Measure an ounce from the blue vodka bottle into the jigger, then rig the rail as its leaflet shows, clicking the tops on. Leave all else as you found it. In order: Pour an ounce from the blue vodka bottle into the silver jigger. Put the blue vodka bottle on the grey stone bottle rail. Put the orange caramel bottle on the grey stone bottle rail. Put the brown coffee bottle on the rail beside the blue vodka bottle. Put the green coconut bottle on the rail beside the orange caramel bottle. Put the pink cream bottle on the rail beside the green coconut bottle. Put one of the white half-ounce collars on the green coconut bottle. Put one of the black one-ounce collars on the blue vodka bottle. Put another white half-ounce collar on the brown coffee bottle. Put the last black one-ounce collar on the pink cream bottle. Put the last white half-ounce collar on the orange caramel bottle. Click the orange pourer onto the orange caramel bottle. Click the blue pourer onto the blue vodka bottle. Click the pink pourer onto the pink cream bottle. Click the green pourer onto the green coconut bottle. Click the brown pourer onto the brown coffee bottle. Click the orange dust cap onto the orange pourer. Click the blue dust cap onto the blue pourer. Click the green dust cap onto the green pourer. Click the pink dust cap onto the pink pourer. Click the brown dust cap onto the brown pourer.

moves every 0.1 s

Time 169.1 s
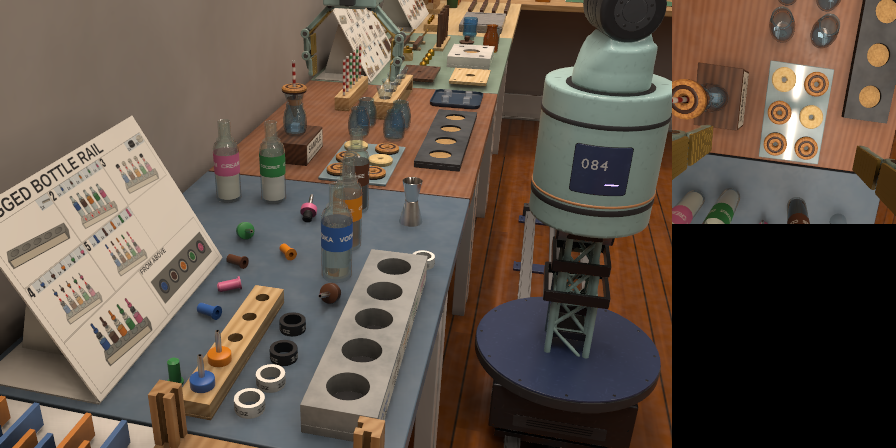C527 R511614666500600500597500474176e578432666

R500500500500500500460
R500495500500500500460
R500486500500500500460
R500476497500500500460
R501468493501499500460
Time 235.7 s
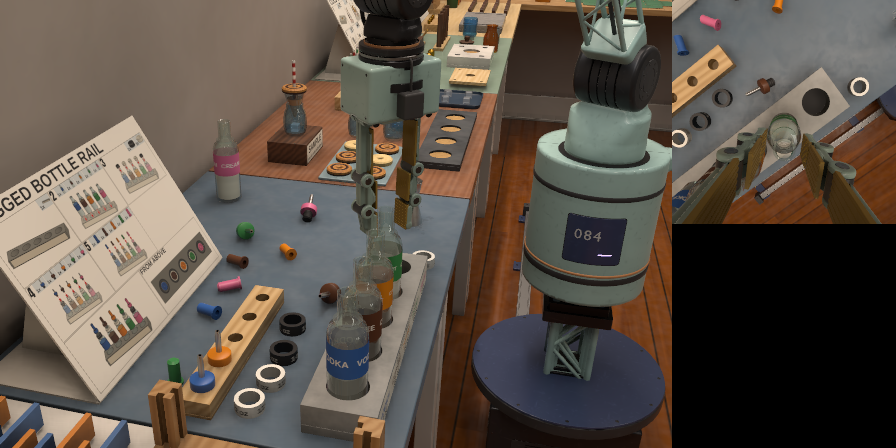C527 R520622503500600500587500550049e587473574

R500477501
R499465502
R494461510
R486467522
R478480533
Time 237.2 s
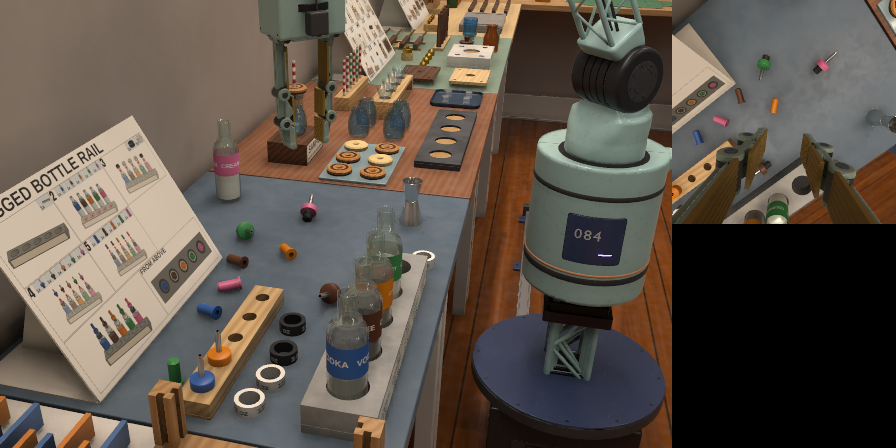C527 R486606553501600499587499550049e579466602

R473501542
R472501542
R473501541
R472502542
R472502541
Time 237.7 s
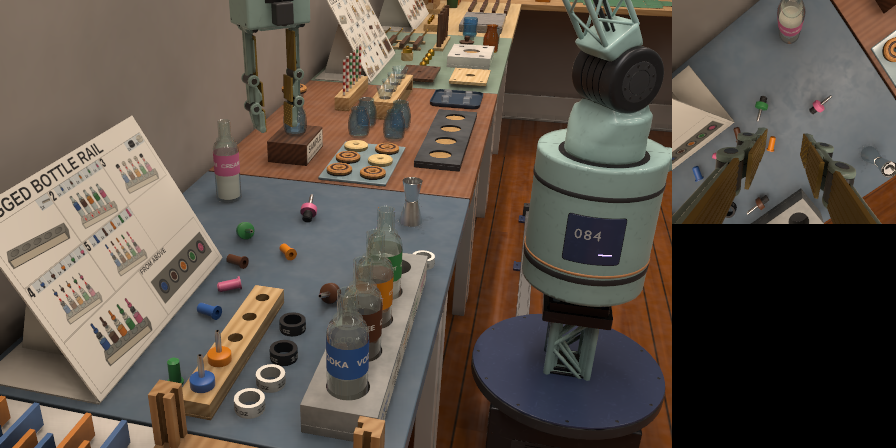C527 R473606573501600499587500550049e571468611

R472502542
R473502542
R473501542
R472502541
R472501541
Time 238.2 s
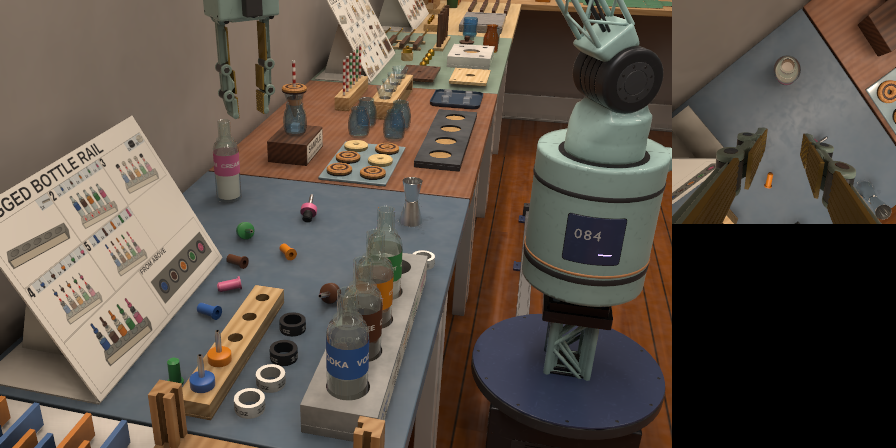C527 R457607597501600499587499550049e561472620

R472501541
R473502541
R474503540
R478506533501500502500
R486511521
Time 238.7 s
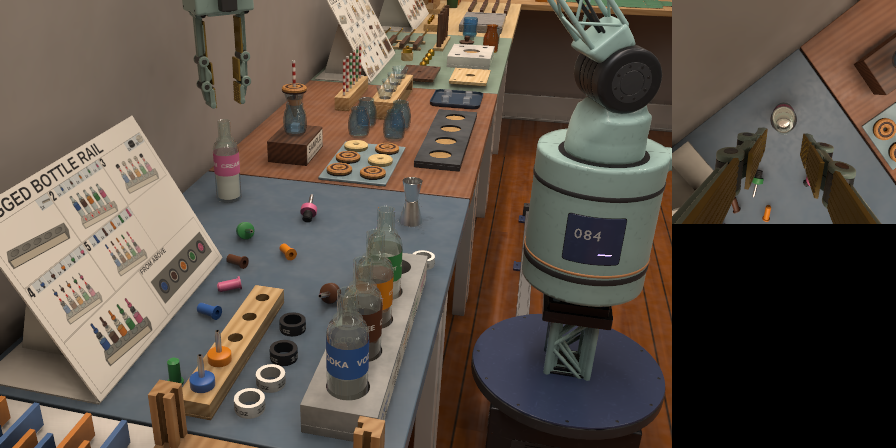C527 R445608616501600499587500550049e552478630

R493512509
R498507502
hold
hold
hold
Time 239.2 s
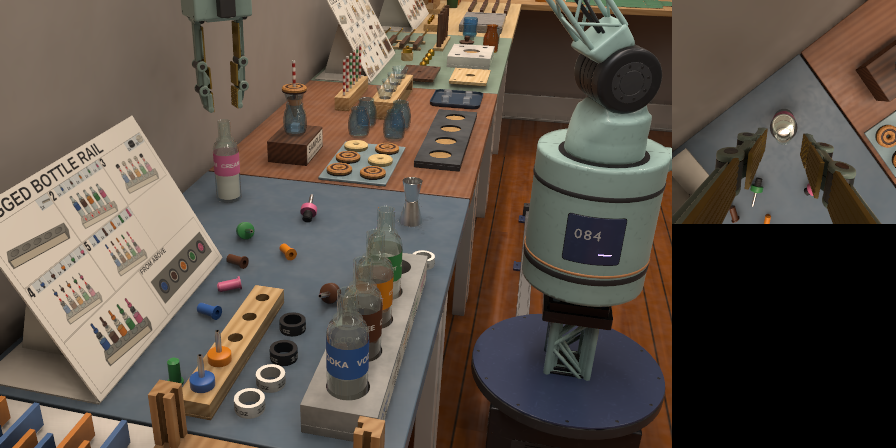C527 R443611619500600500587500550049e550479631

R500506500
R500512500
R499519499
R500522499
R500523500
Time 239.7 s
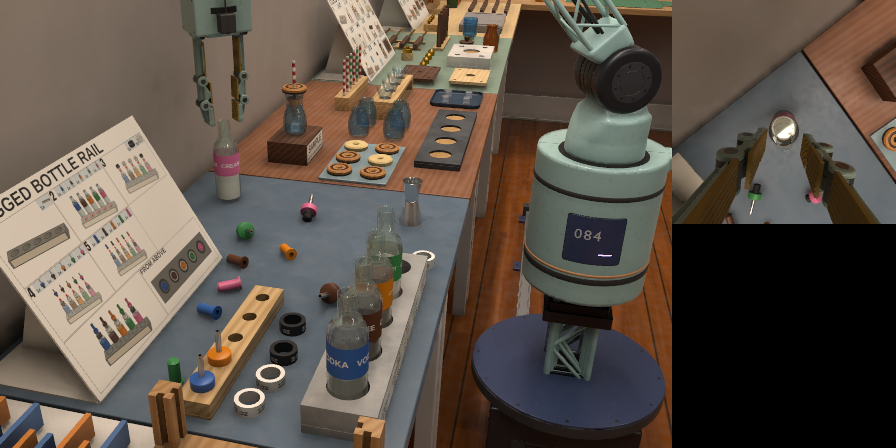C527 R443620618500600500587500550049e548481630

R500521500
R500518500
R500514500
R500507500
hold
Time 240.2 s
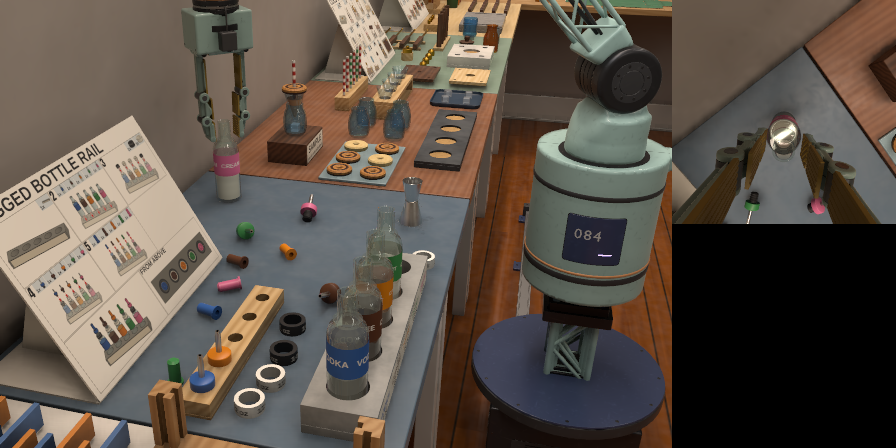C527 R443627618500600500587500550049e545484630

hold
R500500500
R500500500501500500465
hold
R500500500500500500500
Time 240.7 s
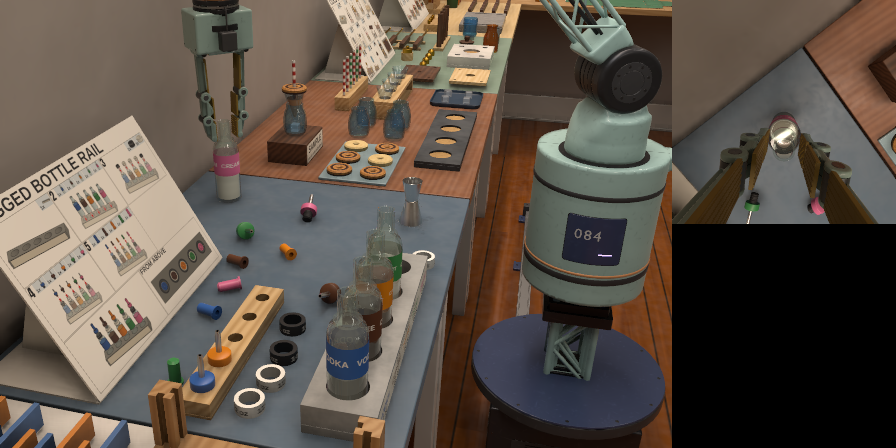C527 R443627618500600501587500550043e545484629

hold
hold
hold
R500499500
R500492500
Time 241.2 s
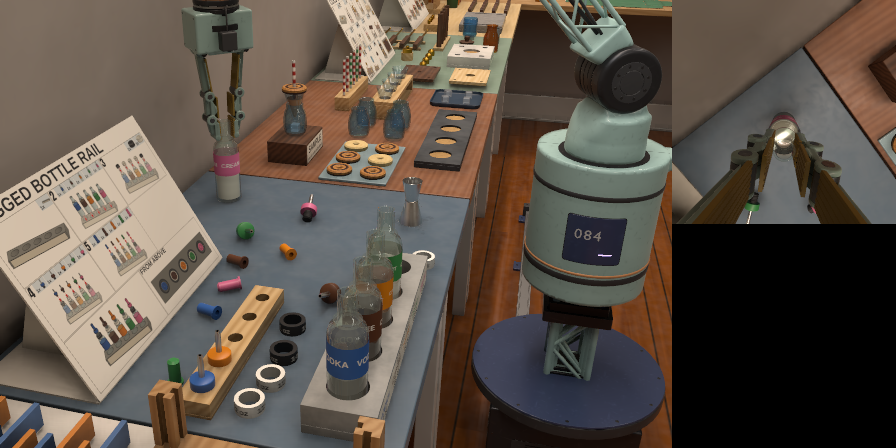C527 R443627619500600500587500550026e545484630

R502485497
R512483486
R523487473
R530491465
R532492462
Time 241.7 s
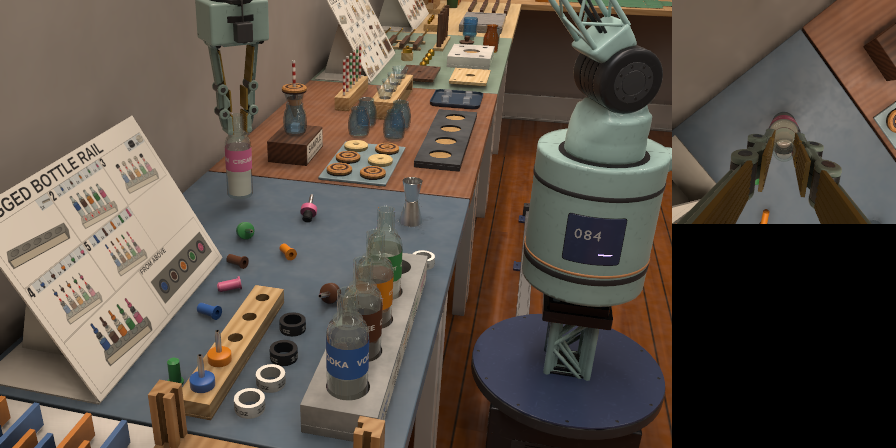C527 R453620607498600501587501550026e553477625

R532494462
R532493463
R532493463
R532493463
R532494463
